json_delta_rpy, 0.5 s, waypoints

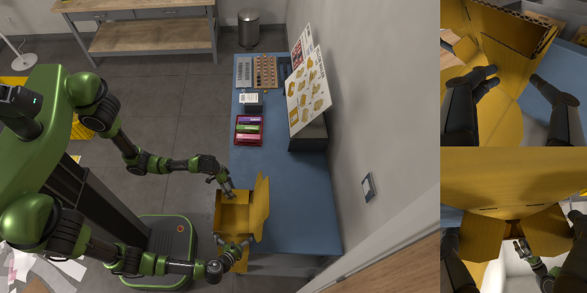R 549 -51 833, -1 84 -54, -100 -1 0, 126, tips 0 -98 131, 12 89 136, -12 97 132. L 543 135 880, 45 -46 -76, 2 86 -51, 51, tips 0 35 145, 12 -35 147, -12 -31 147. Base. Camera 620 -424 2155, -10 54 -83, 100 4 -9

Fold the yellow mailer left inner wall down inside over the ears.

{"right": {"position": {"x": 1.1, "y": -1.4, "z": 1.2}, "rotation": {"roll": -0.1, "pitch": 0.0, "yaw": 0.0}, "thumb": {"thumb_x": 0.0, "thumb_y": -2.4, "thumb_z": -1.7}, "index": {"index_x": 0.0, "index_y": -5.2, "index_z": 4.4}, "middle": {"middle_x": 0.0, "middle_y": -6.9, "middle_z": 5.3}}, "left": {"position": {"x": -0.7, "y": -1.1, "z": -3.5}, "rotation": {"roll": 0.0, "pitch": 0.4, "yaw": 0.0}, "grip": 0.38, "thumb": {"thumb_x": 0.0, "thumb_y": -1.6, "thumb_z": -0.2}, "index": {"index_x": 0.0, "index_y": 3.6, "index_z": -0.2}, "middle": {"middle_x": 0.0, "middle_y": 0.4, "middle_z": 0.1}}, "base": {"forward": 0.2, "left": 0.0, "turn_left": 0.0}}
